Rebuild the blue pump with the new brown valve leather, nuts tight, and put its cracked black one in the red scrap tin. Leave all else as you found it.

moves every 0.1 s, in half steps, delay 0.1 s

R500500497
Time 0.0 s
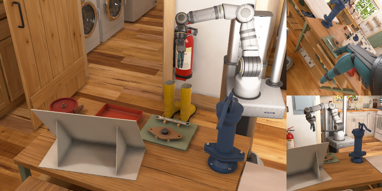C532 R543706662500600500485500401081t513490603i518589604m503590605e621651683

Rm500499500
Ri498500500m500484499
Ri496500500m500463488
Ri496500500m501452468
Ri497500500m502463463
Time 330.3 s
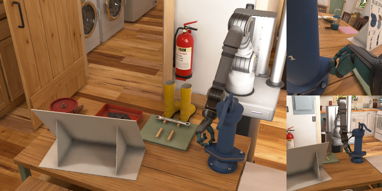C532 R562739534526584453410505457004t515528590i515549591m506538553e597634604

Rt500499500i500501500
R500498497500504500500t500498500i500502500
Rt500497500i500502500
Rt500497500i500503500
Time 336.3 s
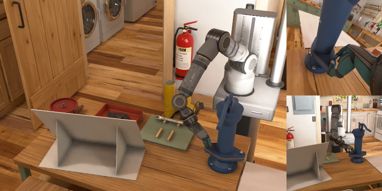C532 R562738533542591506538489408009t515524590i515553592m506537562e575650599

R501504501500412475500t500500499i500499500
R504504501501442482500t500504499i501497498m500500499
R503502500501470490500m500500498
R503502500500488494500m500500497
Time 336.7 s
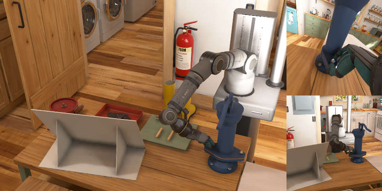C532 R562738534545585527574481435005t515526589i515551591m506537561e568673589

R503502500499500499500i500497499
R501502501499518504500t499501500
R501502501500550514500t499502500i500496499m500500499e509408539
R499502504502580524500m500500498
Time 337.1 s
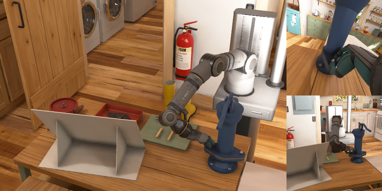C532 R562738534545585526572482433004t515528589i515550591m506537559e568673589

R499500504505604532500
R499500507509618531500
R499502507512624522500t500503499
R500502508511628511500t501506498i501497499
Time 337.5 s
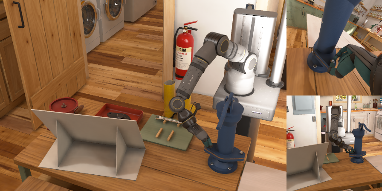C532 R562738533539592502524492403004t514526590i515549590m506537557e576648600

R499502507509630503500e557422559
R499500507507630496500t501508497i501496499m500500499
R500502508504626484500e553454529
R500504508501622476500t501510496i500495499m500500498e568466499
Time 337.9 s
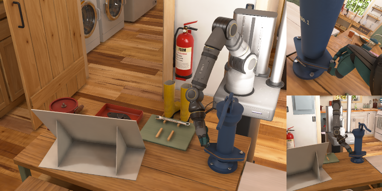C532 R561738533534592482465494406004t515526591i516548590m506537557e582639607

R503506506494620469500t502511495i501494498
R504506504488614469500t502511495i501493497m500500498
R503504503488586478500t502511495i501492496
R503502500491552486500t502511495i501491495m500501498
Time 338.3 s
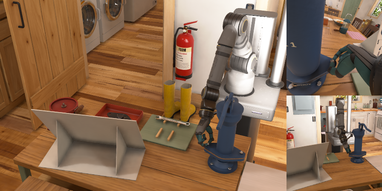C532 R562738534530586459417502444003t515527590i516549592m506537555e592635606

hold
R500502497497510497500t501508496i501493496
R500500497499506499500t500503499i500497499m500499501
Rt500499500i500501500
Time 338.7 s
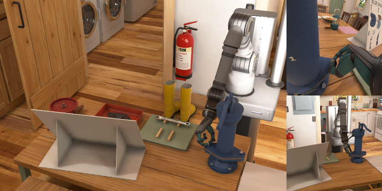C532 R562738534526584453409505458004t515528590i515549592m506538553e598634604

R500500497500504500500t500498500
R500500497499504501500t500497500i500502500
Rt499497500i499503500
Rt499496500i499506500m500500501
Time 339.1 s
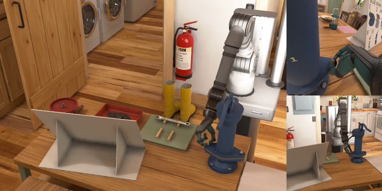C532 R562738534525584452408505460006t515526590i515551591m506537554e598634604

Rt499498500i499507500m500500504
Rm500500505
Ri499504500m499500505
Rm499500504
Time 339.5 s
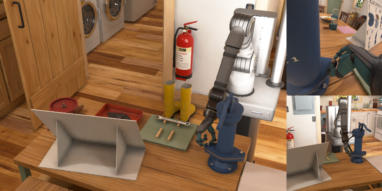C532 R562738534525584452408504461012t514523590i514558591m506537559e599634603

Ri500499500m500500503
Rm500500502
R497498500503482503500i500498500
R497498500509450511500m500500501
R497498500513418521500
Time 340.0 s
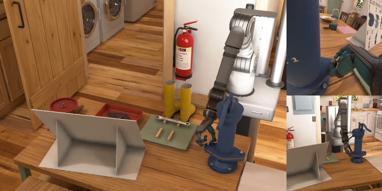C532 R562738534526584453410504457011t514523590i514557591m505536562e597634604

R497498500513400527500
R497498497509392528500e428518525
R497498497505386524500
R497500497499372518500
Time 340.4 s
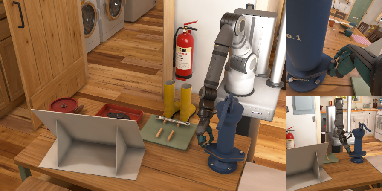C532 R562738534532590470435498424011t514523590i514557591m505536562e588635608

R499502499497360511500
R497504503494352500500
R499506504493350487500t500499500i500497500
R500506506493356476500i501496500
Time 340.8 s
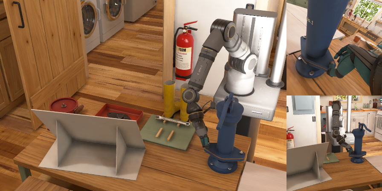C532 R562738533538592495508491401012t514523590i514556591m505536562e576647602

R499506504495366468500i501495500
R501506504498392470500i501495500
R503504503503424477500i500496500
R503504503501456487500t500502500i500499500
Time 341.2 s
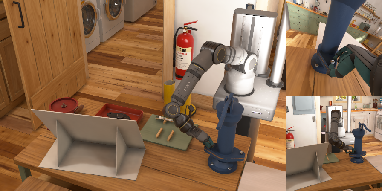C532 R562738533545587519563484424009t515522590i515552591m505536562e569664593

R503502500501480493500t500504499i500498498m500500498
R503502500500494497500
R503502500500504500500t500504500i501497499m500500497
R500502500500532508500
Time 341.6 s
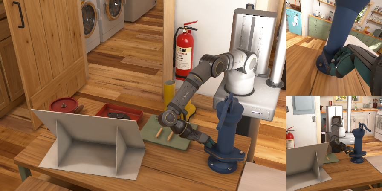C532 R562738534545585528575481436006t515525589i515551591m505537561e568674589

R500500503499562518500i500497499m500500498
R499502504502592527500t499502500i500496499m500500498
R499502507506610534500e553348571
R500502508512622528500
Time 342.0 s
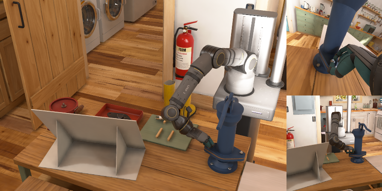C532 R562738533545588517559485421004t515527590i515549590m505537559e570662593

R500502508513626518500t500503499i500498500
R500502508510630507500
R502502507507630501500t501505498
R502502507506628491500t501507497i500496499m500500499
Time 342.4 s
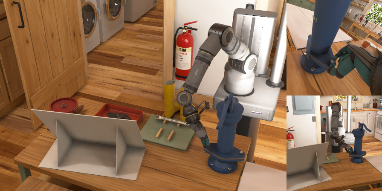C532 R562738533537593491492494401004t514526590i515548590m505537558e581641606

R502504510504626482500i501496499e560458516
R503504508498622470500t502509496m500501498e572470489
R504506507491620466500i501495498
R504504504488604472500t502510496
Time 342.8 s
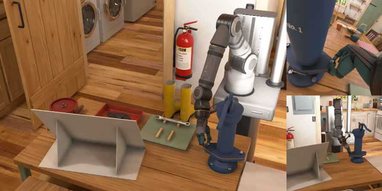C532 R561738534532590472439497421004t514526590i516548591m505537557e588636608

R503504503490572482500t502509496i501493497m500500499
R501502499494540492500
R500502497497518497500t502510495i501491496m500500498
R500500497499508499500t501506498i501495498m500500499
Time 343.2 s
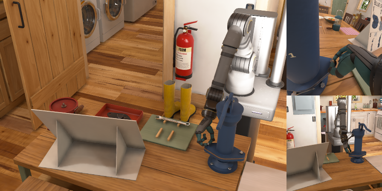C532 R562738534526584453410504456004t514527590i516549591m505537555e598634604

Rt500501500i500499500m500500501
R501500496499504499500t499499500i500501500
R501500496499504499500t500498500i500502500m500500501
R501498496500490503500t500497500i500503500
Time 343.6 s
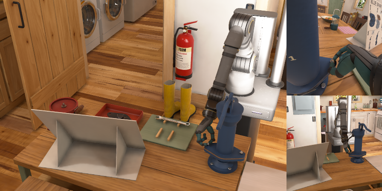C532 R562738534526584453409504459004t514527591i515550591m505537555e598634604

R499498499506458511500t500496500i500503500
R497498497512426520500i500504500
R496498499513404524500i500504500m500500501
R494496497510394527500i499503500m500499504
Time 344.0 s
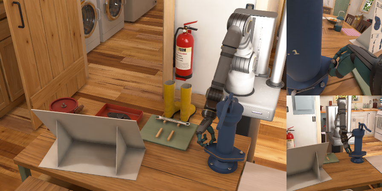C532 R562739534529586458416502446010t514523590i515553591m505537555e595634605

R494498497506388525500e435524512
R496498496499376521500m500500504
R500500497496362513500m500500503
R500504500494352500500
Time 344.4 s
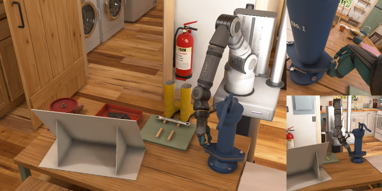C532 R562738533534592482467494406012t514522590i514556591m505537560e582639606

R499504504493350490500i500498500m500500502
R497506506493356479500i500495500
R499506504494364469500
R500506506497388469500i500495500
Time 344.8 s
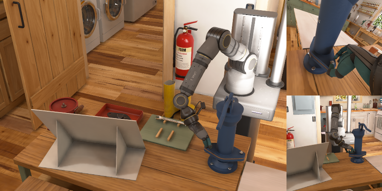C532 R562738533542590508541489410010t514522590i515553591m505537562e571657596

R501504504501418476500t500501500i500499500
R503504503501452484500t500504499i500498499
R503502500t500505499i501497498m500500498
R503502497500492497500t500504499m500500497
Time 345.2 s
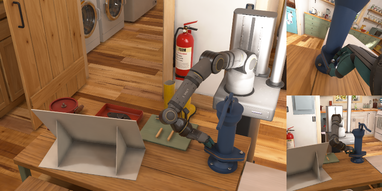C532 R562738534545585527574482435007t515525590i515551591m505537562e568674589

R501502499500502500500
R500502500499524507500i500497499m500500498
R499500501499556516500e510400544
R499502504500588525500m500500499
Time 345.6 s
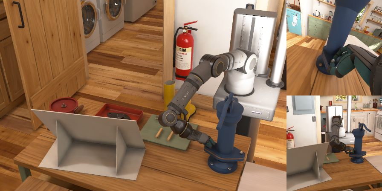C532 R562738534545585526572482433004t515527589i515550591m506537559e568669590

R500500506505608532500
R502500507510620530500t500503500i501497500
R502500507513626521500i500497499m500500499
R502500507510628510500t501505499i500497499
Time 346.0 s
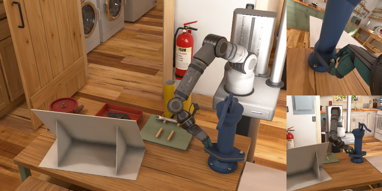C532 R562739533541591506536490407004t514526589i515549590m506537558e573652598

R499500507509630503500t501506498i500497499m500500499
R499500507506630494500t502507497i501496499m500500499
R500502508504630482500t502508497m500500498
R502504507500626472500t502509496i501496498e571468496
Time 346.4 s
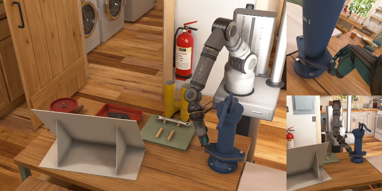C532 R561738533534592483471494405004t514525591i516548591m506537557e583639607

R506506506494622466500t503510495i501495498
R506504503490608470500t503511495m500501499
R504502501490578482500i501494497m500501498
R501502499493544490500i501492496
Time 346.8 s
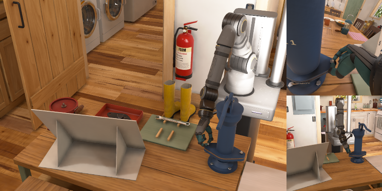C532 R562738534531587461419502441003t513527589i516548591m506537555e593634606

R500502497496520496500
R500502497499510499500t502505498i500494497
Rt500501500i500499500m500500501
R500502497500504500500t500499500i500501500
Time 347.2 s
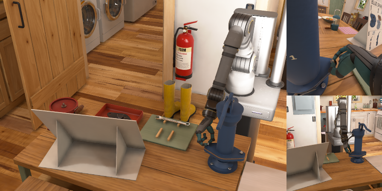C532 R562738534526584453409504458003t513528589i516549592m506538554e598634604

R500500497499504499500t500498500i500502500
R500500497499504499500t500497500
Rt500496501i500503500
Rt500496500i500504500
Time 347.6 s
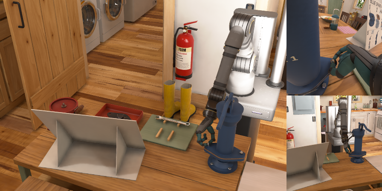C532 R562738534525584452409505460006t513526589i516551592m506538555e598634604

Rt500498500i500505500
Ri500503500
Ri500501500
hold
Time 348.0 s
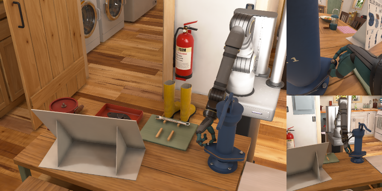C532 R562738534525584451408505460011t513523589i516555592m506538555e599634603

R499498499503490503500
R497498497507464510500t500500501i499501500m500499503
R497496497512440517500t501500501m500499504
R497498497513420521500m500500505
R497498500512422522500m500500505
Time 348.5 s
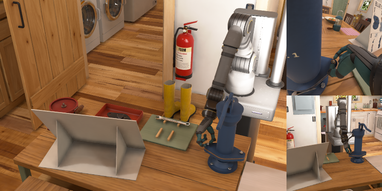C532 R562738534528586457414502449011t513523590i515556592m506537557e596634605

R497500500507442515500t501499500
R499500501
hold
hold
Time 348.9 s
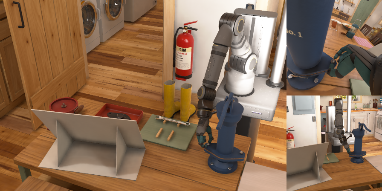C532 R562738534531591472436498423011t514523590i515556592m506537562e588635608

hold
hold
R499500499500468506500e489508494
R497500497500436511500e481516485
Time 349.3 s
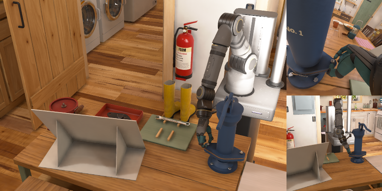C532 R562738534532591472437498422012t514523590i515556592m506537562e588635608

R497500497499404513500
R499502499499382510500
R499502501497368503500
R499504504494360494500
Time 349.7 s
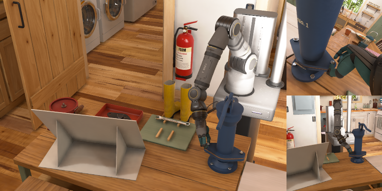C532 R562738533535592484473494404012t514523590i515556592m506537562e584639605

R499506504493360485500t500504500i500495500
R499506504493366473500
R500506503495380468500i500495500
R501504501500406472500t500498500i500497500
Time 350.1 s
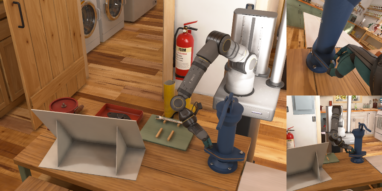C532 R562738533543589512550488414007t515525590i515552592m506537562e571660593

R503504500500436480500t500501500i501497499
Rt500503499i501496498m500500498
R503502500500486494500t499503500m500500497
R503502500499498499500
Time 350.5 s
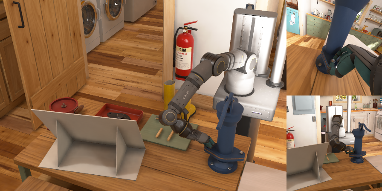C532 R562738534545585528575482436004t516527589i515551591m506537561e569674588

R501502499499512501500t499501500m500500498
R500502500497542511500t499502499i500495498m500500498
R500502503499572521500t500503499
R499502504503596531500t500504499i501494498m500500498e540352562
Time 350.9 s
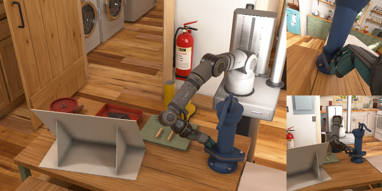C532 R562738534545586524569483430004t515527589i515550591m506537558e570666590

R499502507509608531500t500505499
R500502506510612524500
R502502507510616515500t501506498i501494497m500500499
R502502507507618507500t502508498i501493497m500500499
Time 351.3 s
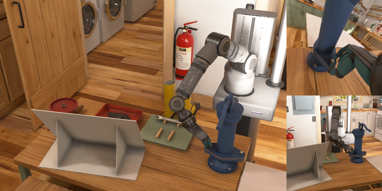C532 R562739533540591505531491405004t514527589i516549591m506537557e575650598

R503502506507618501500
R503502506506618494500t503509497m500500498
R504502504506610489500t503510496i501493497
R506504503503582489500t504512495i501493496m500501498
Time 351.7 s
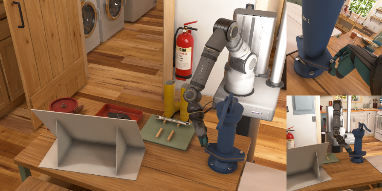C532 R561738533535592484472494404004t513526590i516548591m506537555e584639605

R507504501503550491500t503509496i501495497
R507502498t502502499i501499499m500500501
R506500497501512499500t501498501i500501500
R506500497t501497501i500501500
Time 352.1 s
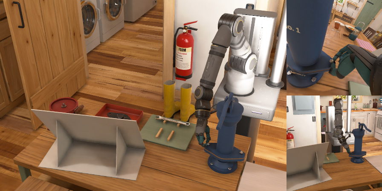C532 R561738534532591473440497420003t511527589i516548591m506537554e588636607

R506498497500506497500t501496501i499502500
Rt500496501i499502500
Rt500494501i499504500
R500500500500500500500t500495500i500504499
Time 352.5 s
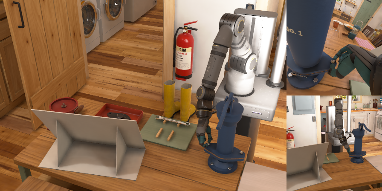C532 R562738534532591473438498422008t512524590i515550591m506537555e589635607

Rt500496500i500502500
Rt500497500
Rt500499500
R499500499500492503500t501502500i500502500m500500502
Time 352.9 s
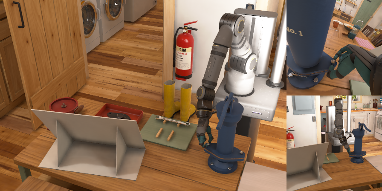C532 R562738534532591473438498422014t512518590i515553591m506537555e589635607

R499498499500464506500t501504500m500499504
R499498499500430511500t502504500m500500505
R497498497497400511500
R497502497497382509500t501501499i500498501m499500504
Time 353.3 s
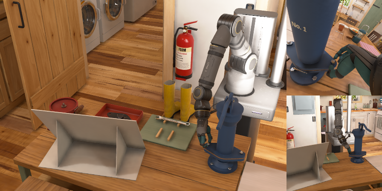C532 R562738534533592478454496411014t514520592i515555591m506537559e587636608

R497506500497374503500i500496500
R497506503496374496500i500495500m500500502
R499506504497396492500i500495500
R499504504498426490500t500502500i500499500
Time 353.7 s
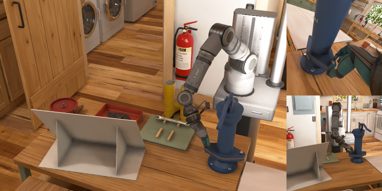C532 R562738533538592499517492402011t514521590i515551591m505536562e578645602

R500504503498458493500t500506499i500497498m500500499
R500502500499482496500t500510497i501493496m500500497
R501502499499496499500
R500500500501508501500t500505498i501494497m500500497
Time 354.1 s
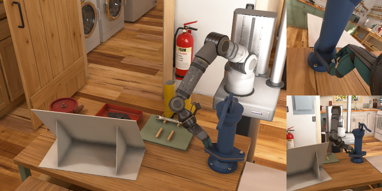C532 R562739534541591508540491409004t515527589i515550591m505537561e574653597

R501500501503536506500t501506498i502492497m500500497
R500502503504568510500t501507498i502492496
R500502506506596511500t501508498i502491496m500500497
R500502506506610506500t501510496i501490495
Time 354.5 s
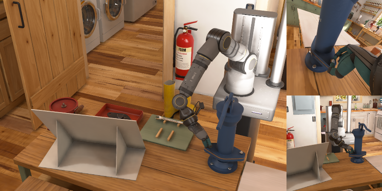C532 R562739533538592499516493401004t514526589i517549591m506537557e577646601

R502502507506616500500
R502502507506618494500t503511495m500500498
R502504507504618484500
R503506508501616476500
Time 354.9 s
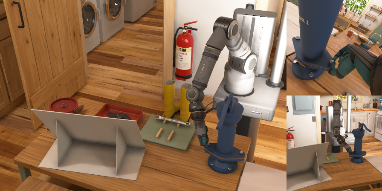C532 R561738533533592478457494410004t512526590i516547591m506537555e585637607

R506506506494616469500m500501498
R507506504490612468500
R507504501490586476500
R506504497494554486500
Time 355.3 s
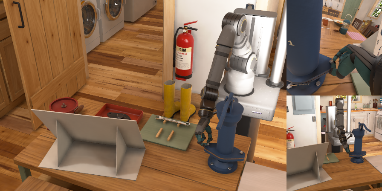C532 R561738534529586457415502448002t510528589i515547591m506538553e594634605

hold
R504502493500512497500t506507498i501493497
R504500493499506499500t502503500i500497499
Rt500499500i500501500
